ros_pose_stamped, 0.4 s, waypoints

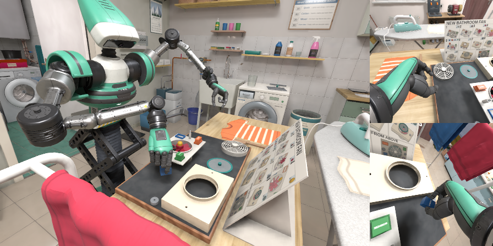R 514 -197 112, 0 -1 -100, 72 -69 1, 10, tips 15 29 124, 16 63 125, 6 44 67, -9 40 59, -21 40 54. L 517 317 216, 10 -57 -81, -98 -18 0, 18, tips 15 -24 125, 15 -70 126, 7 -43 74, -10 -40 66, -21 -39 60. Base. Camera 813 -636 498, -43 82 -38, 87 48 5
right_pose: {position: {x: 0.5137, y: -0.1969, z: 0.1116}, orientation: {x: 0.920, y: 0.392, z: 0.000, w: 0.004}}
right_gripper: {position: 0.0099}
right_thumb: {thumb_x: 0.0151, thumb_y: 0.0288, thumb_z: 0.1242}
right_index: {index_x: 0.0156, index_y: 0.0635, index_z: 0.1252}
right_middle: {middle_x: 0.0065, middle_y: 0.0440, middle_z: 0.0671}
right_ring: {ring_x: -0.0094, ring_y: 0.0402, ring_z: 0.0593}
right_little: {little_x: -0.0209, little_y: 0.0396, little_z: 0.0538}
left_pose: {position: {x: 0.5166, y: 0.3167, z: 0.2157}, orientation: {x: 0.732, y: -0.609, z: 0.234, w: 0.195}}
left_gripper: {position: 0.0178}
left_thumb: {thumb_x: 0.0150, thumb_y: -0.0238, thumb_z: 0.1247}
left_index: {index_x: 0.0154, index_y: -0.0700, index_z: 0.1257}
left_middle: {middle_x: 0.0067, middle_y: -0.0433, middle_z: 0.0743}
left_ring: {ring_x: -0.0098, ring_y: -0.0400, ring_z: 0.0659}
left_little: {little_x: -0.0212, little_y: -0.0388, little_z: 0.0598}
base: {forward: 0.0000, left: 0.0000, turn_left: 0.000}

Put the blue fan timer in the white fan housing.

right_pose: {position: {x: 0.4949, y: -0.1454, z: 0.1542}, orientation: {x: 0.802, y: 0.597, z: 0.000, w: 0.005}}
right_gripper: {position: 0.0000}
right_thumb: {thumb_x: 0.0162, thumb_y: 0.0437, thumb_z: 0.1202}
right_index: {index_x: 0.0176, index_y: 0.0487, index_z: 0.1205}
right_middle: {middle_x: 0.0065, middle_y: 0.0439, middle_z: 0.0639}
right_ring: {ring_x: -0.0099, ring_y: 0.0408, ring_z: 0.0575}
right_little: {little_x: -0.0211, little_y: 0.0409, little_z: 0.0510}
left_pose: {position: {x: 0.5165, y: 0.3167, z: 0.2155}, orientation: {x: 0.732, y: -0.609, z: 0.234, w: 0.195}}
left_gripper: {position: 0.0177}
left_thumb: {thumb_x: 0.0156, thumb_y: -0.0236, thumb_z: 0.1247}
left_index: {index_x: 0.0154, index_y: -0.0701, index_z: 0.1257}
left_middle: {middle_x: 0.0067, middle_y: -0.0433, middle_z: 0.0744}
left_ring: {ring_x: -0.0098, ring_y: -0.0404, ring_z: 0.0654}
left_little: {little_x: -0.0209, little_y: -0.0387, little_z: 0.0598}
